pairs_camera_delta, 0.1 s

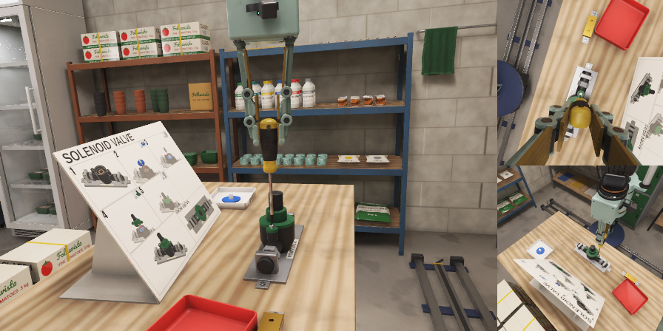R 38 -63 678, 6 97 23, -99 3 10, 31. Camera 362, -6 -97 -23

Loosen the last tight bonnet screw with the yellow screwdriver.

position x=+0 y=+0 z=-1 rotation rx=+1.2 ry=+19.2 rz=+4.6 grip=-9
